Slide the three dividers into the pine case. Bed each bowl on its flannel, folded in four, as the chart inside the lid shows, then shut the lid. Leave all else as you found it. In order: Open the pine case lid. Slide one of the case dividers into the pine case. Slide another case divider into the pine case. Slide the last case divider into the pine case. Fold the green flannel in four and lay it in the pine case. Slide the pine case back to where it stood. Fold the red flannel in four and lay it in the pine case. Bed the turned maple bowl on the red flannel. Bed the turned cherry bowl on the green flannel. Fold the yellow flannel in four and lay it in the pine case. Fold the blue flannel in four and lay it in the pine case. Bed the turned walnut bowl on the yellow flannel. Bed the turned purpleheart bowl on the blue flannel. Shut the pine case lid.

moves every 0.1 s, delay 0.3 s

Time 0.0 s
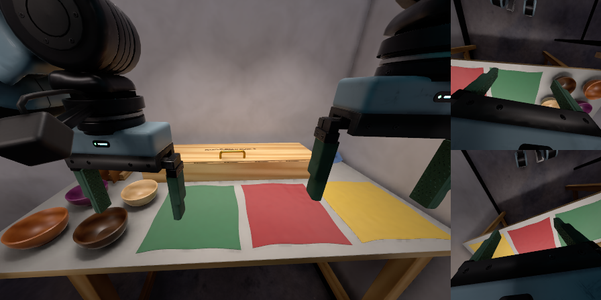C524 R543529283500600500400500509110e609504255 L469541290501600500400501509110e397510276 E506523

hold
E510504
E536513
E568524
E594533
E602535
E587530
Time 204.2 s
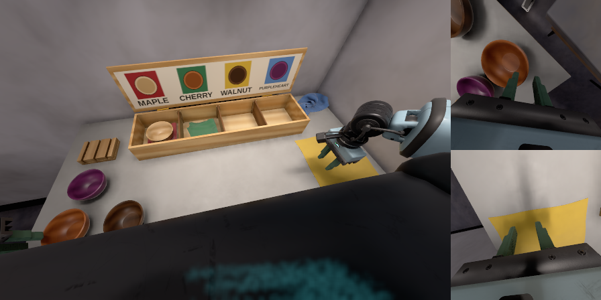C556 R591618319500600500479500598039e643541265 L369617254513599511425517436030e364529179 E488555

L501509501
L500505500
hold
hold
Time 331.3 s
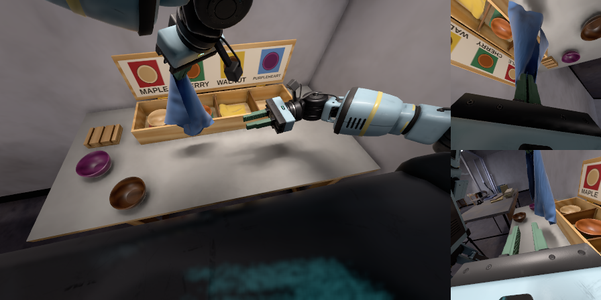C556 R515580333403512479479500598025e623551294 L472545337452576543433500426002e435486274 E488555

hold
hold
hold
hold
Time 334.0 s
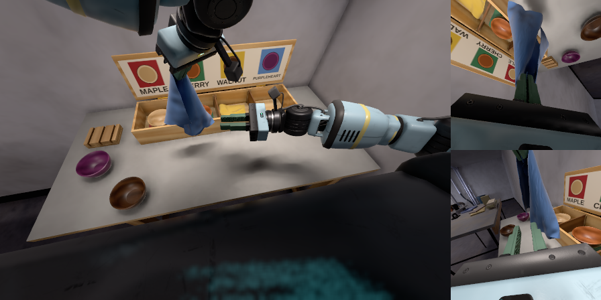C556 R494577329400507506506500600022e619559296 L472545337452576543433500426002e435486274 E488555

R488501501
R497500500
hold
hold
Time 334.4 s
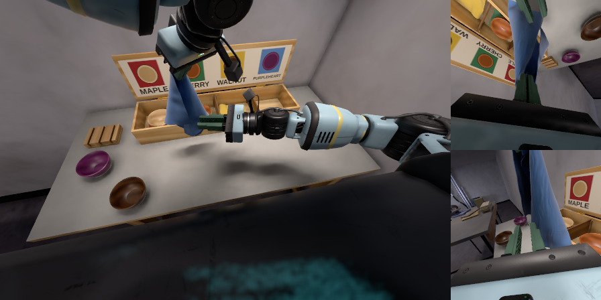C556 R479577330401507509509500600019e608563303 L472545337452576543433500426002e435486273 E489555

hold
hold
R500500500
hold
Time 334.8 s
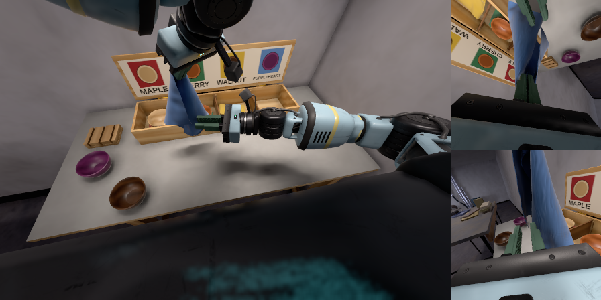C556 R478577330401507509509500600019e607563303 L472545337452576543433500426002e435486274 E488555

hold
hold
hold
hold
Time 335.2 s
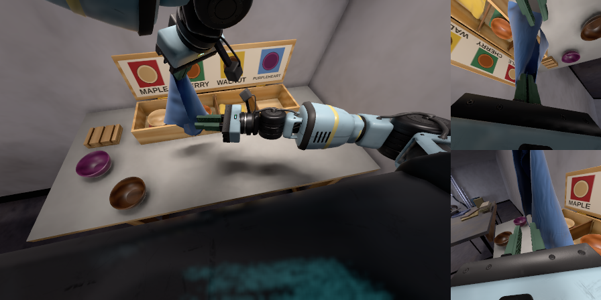C556 R478577330401507509509500600019e607563303 L472545337452576543433500426002e435486274 E488555

hold
hold
hold
hold
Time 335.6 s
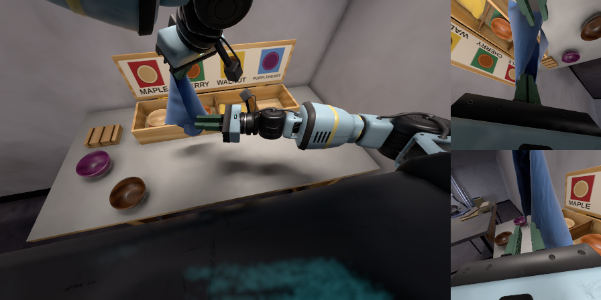C556 R478577330401507509509500600019e607563303 L471545337452576543433500426002e435486274 E488555

hold
hold
R495500501
R490501501
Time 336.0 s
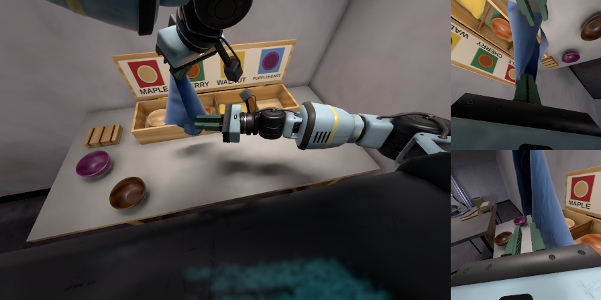C556 R478577330401507509509500600019e607563303 L472545337452576543433500426002e435486274 E488555

R485501502
R482501502
R483501501
R486501501
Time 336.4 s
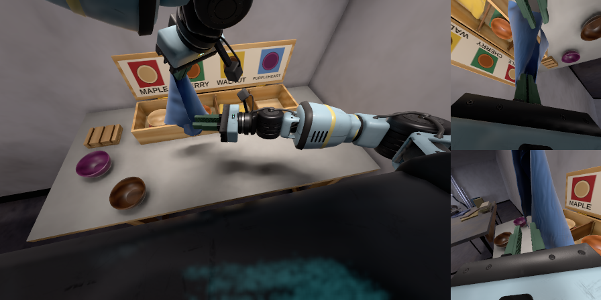C556 R476577330401507509509500600019e605563304 L471545337452576543433500426002e435486274 E488555

R492501501
hold
hold
hold
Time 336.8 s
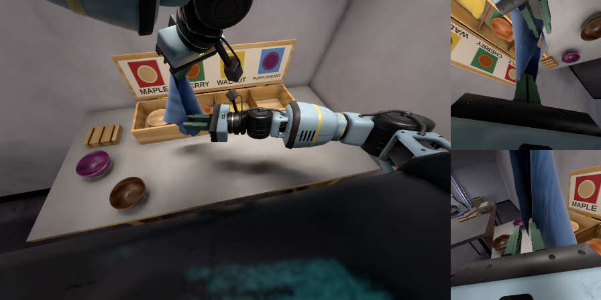C556 R469577331401507509509500600019e598564307 L472545337452576543433500426002e435486274 E488555

hold
hold
hold
hold
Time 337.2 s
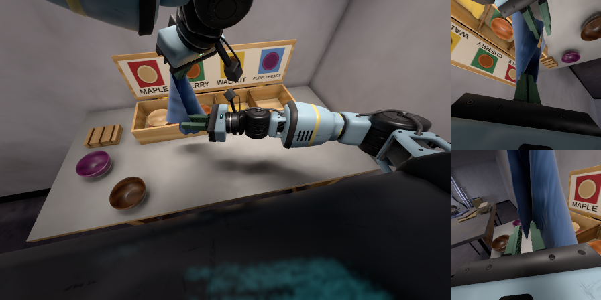C556 R468578331401507509509500600019e598565308 L472545337452576543433500426002e435486274 E488555

hold
hold
hold
hold
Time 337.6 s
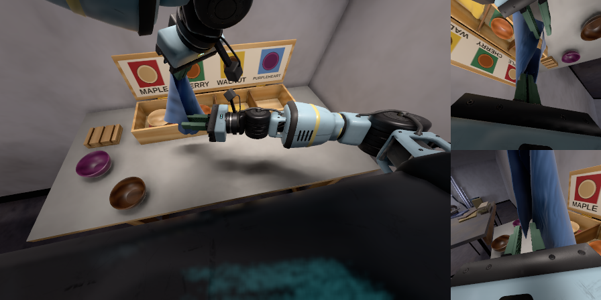C556 R468578331401507509509500600019e598565308 L472545337452576543433500426002e435486274 E488555

hold
hold
hold
hold
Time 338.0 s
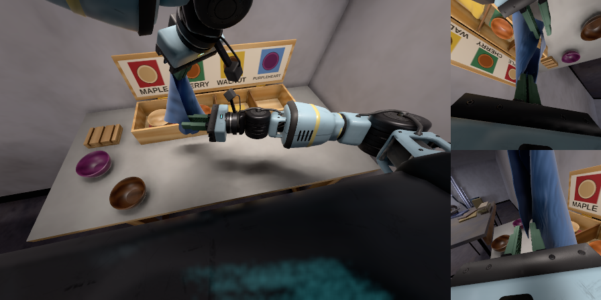C556 R468578331401507509509500600019e598565308 L471545337452576543433500426002e435486274 E488555

hold
hold
hold
hold
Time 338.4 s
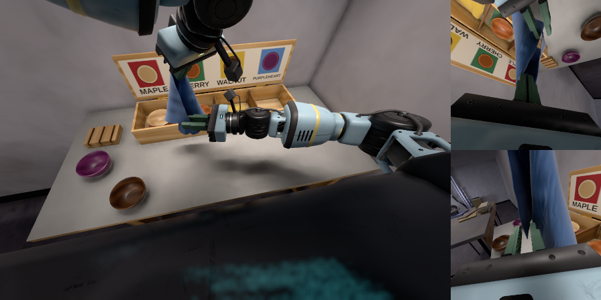C556 R468578331401507509509500600019e598565308 L471545337452576543433500426002e435486274 E488555

hold
R500500500500500500481
hold
hold
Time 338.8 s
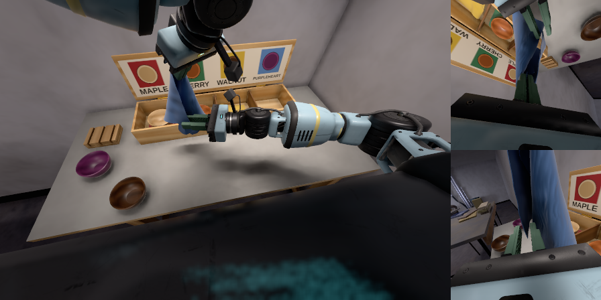C556 R468578331401507509509500600019e598565308 L472545337452576543433500426002e435486274 E488555

hold
hold
hold
hold
